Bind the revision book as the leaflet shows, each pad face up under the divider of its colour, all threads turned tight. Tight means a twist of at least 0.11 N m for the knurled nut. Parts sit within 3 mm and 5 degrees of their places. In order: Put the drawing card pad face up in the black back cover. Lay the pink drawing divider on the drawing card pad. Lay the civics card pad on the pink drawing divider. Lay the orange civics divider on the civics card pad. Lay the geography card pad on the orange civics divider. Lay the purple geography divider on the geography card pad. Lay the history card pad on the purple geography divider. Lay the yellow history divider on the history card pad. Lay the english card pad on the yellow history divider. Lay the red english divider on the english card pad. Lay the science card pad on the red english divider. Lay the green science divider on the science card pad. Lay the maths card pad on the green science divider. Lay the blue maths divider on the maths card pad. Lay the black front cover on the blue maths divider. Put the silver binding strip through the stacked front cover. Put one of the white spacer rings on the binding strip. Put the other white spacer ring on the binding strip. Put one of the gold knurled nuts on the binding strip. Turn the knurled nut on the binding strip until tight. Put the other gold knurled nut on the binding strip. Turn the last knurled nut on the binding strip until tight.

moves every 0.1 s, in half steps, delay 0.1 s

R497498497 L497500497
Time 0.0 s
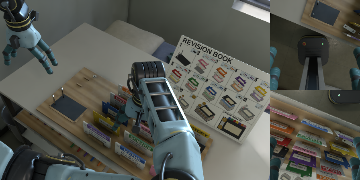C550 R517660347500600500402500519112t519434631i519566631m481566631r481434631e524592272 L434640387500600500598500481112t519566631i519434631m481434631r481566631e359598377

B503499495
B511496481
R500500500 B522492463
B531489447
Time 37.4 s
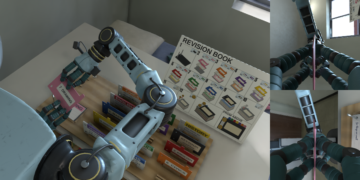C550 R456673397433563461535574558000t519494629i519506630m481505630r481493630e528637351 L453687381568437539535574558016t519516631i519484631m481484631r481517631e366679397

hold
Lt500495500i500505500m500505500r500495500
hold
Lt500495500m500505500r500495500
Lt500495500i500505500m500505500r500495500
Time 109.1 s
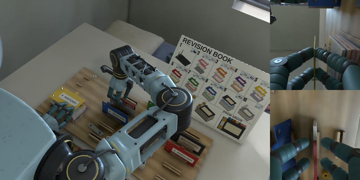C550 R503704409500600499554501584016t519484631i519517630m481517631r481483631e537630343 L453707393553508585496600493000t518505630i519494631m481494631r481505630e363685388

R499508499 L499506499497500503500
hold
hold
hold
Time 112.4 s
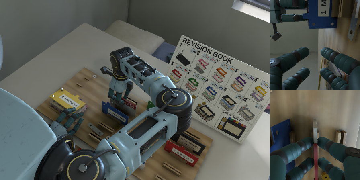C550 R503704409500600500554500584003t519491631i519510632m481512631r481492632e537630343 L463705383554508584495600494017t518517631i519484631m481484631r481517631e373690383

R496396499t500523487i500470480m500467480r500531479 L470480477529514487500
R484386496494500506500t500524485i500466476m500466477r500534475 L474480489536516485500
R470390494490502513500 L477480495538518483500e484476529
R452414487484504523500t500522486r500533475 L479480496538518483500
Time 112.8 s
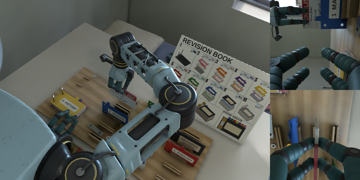C550 R501686408498600499554502584000t519495630i519509631m481508630r481493631e538623341 L458701379560489579503599511017t518517631i519483631m481483631r481517631e370690384

R437440485480506530500 L477480498538518483500
R427466481475506535500 L477482498538516483500
R425482481474506536500 L477480498538516483500
R425490481474506536500 L479480496538516483500
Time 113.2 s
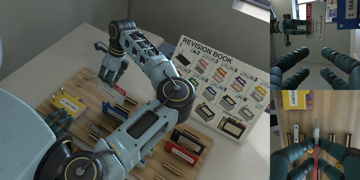C550 R490676406481597487555521581000t519495630i519509631m481508630r481494631e535621344 L455697379566466567515594532017t518517631i519483631m481483631r481517631e367686389

R425492481474506536500 L480478498538518483500
R425494481477506536500 L480480498538516483500
R423494479477506536500 L480480498536516485500e483484515
R426494479477506536500 L483484498531514488500e485488507
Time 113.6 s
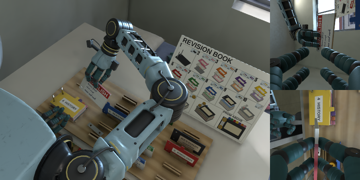C550 R477675402460588475551544574000t519495630i519509631m481508630r481494631e532626347 L451693378568447551528582550017t518517631i519484631m481483631r481517631e366683393

R426494479475506537500 L489488497522510491500
R426494479475508535500
R430494481477508533500 L499496499
R442496483481506529500e487528507
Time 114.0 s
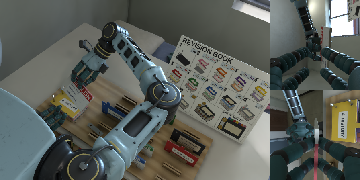C550 R463674399442573465542564564000t519495630i519509631m481508630r481494631e530632350 L449691378567438540535574558017t518517631i519484631m481483631r481517631e364681394

R457496487486504523500
R476498491
hold
hold
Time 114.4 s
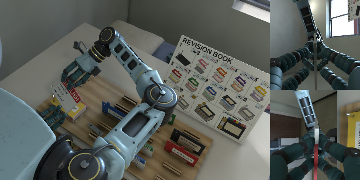C550 R456673397433563461535573558000t519495630i519509631m481508630r481494631e528636351 L449691378567437540535574558017t518517631i519484631m481483631r481517631e364681394

hold
L507490504501502501500
L516482512504504501500
L522476515
L520476514
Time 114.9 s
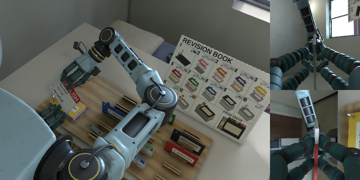C550 R456673397433563461535574558000t519495630i519509631m481508630r481494631e528637350 L450690379568438539535574558017t518517631i519484631m481483631r481517631e364680395

L513484507
hold
L501498499
hold
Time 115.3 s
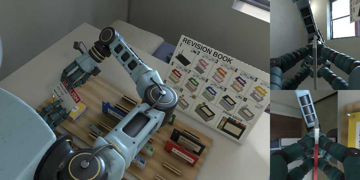C550 R456673397433563461535574558000t519495630i519509631m481508630r481494631e528637350 L453687381568437538535573558017t518517631i519484631m481483631r481517631e364679397

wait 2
Lt500496500i500505500m500505500r500495500
hold
Lt500496500i500505500m500505500
Lt500496500i500505500m500505500r500495500
Lt500496500i500505500m500505500r500495500
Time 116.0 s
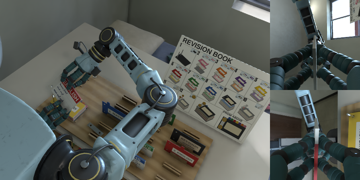C550 R456673397433563461535574558000t519495630i519509631m481508630r481494631e528637350 L453687381568437538535573558009t518513631i519488631m481487631r481513631e364679397

Lt500496500i500505500m500505500r500495500
Lt500496500i500501500m500505500r500499500
Lt500498501m500501500r500500499
Lt500492496i500515493m500514493r500485493
Lt500484490i500529483m500527483r500472483
Lt500478485i500536474m500535474r500464475
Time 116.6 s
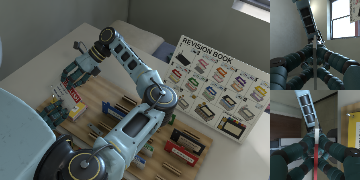C550 R456673397433563461535574558000t519495630i519509631m481508630r481494631e528637351 L453687381568437538535573558001t518508631i519491631m481492632r481509631e364679397

Rt499522487m500467476 Lt500479487m500534475
Li500534475r500466476
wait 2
Rt500511494i500482490m500481490r500518490
Rt501500500i500501500m500501500r500501500
Rt500498500i500502500m500502500r500498500
Rt500496500i500504500m500504500r500496500
